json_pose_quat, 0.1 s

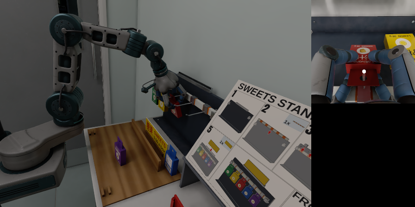R 646 -15 1065, 47 -2 -88, 65 69 33, 35, tips 0 -27 156, 27 0 156, 0 27 156, -27 0 156. Base. Camera 223 -620 1400, 43 79 -43, 89 -45 7
{"arm": {"position": [0.646, -0.015, 1.065], "rotation": [0.226, 0.386, 0.890, 0.089], "gripper": 0.035, "thumb": [0.000, -0.027, 0.156], "index": [0.027, 0.000, 0.156], "middle": [0.000, 0.027, 0.156], "ring": [-0.027, 0.000, 0.156]}, "base": [0.000, 0.000, 0.000]}

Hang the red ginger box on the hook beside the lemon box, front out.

{"arm": {"position": [0.649, -0.015, 1.064], "rotation": [0.231, 0.385, 0.889, 0.089], "gripper": 0.021, "thumb": [0.000, -0.021, 0.154], "index": [0.017, 0.000, 0.152], "middle": [0.000, 0.017, 0.152], "ring": [-0.018, 0.000, 0.152]}}
